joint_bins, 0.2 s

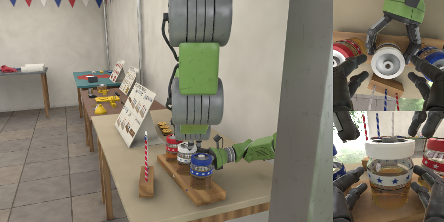R joints 3 19 -7 51 -123 98 124, 487 28 68, 16 98 -11, 99 -16 0, 88, tips 18 -52 147, 18 52 146, -18 52 147, -18 -52 147. L joints -21 5 41 67 120 148 147, 490 32 154, 0 0 -100, -100 -9 0, 79, tips 19 47 146, 18 -48 147, -18 -48 146, -18 48 146. Torso joints 793. Base. Camera -456 444 543, 91 -32 -25, -33 -94 -1

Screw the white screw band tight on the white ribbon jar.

128 128 128 128 128 128 128 176 128 128 128 128 128 128 128 128 128 128 128 128 128 128 128 128 128 128 128 161 128 128 128 128 128 128 128 128 128 128 128 128 128 128 128 128
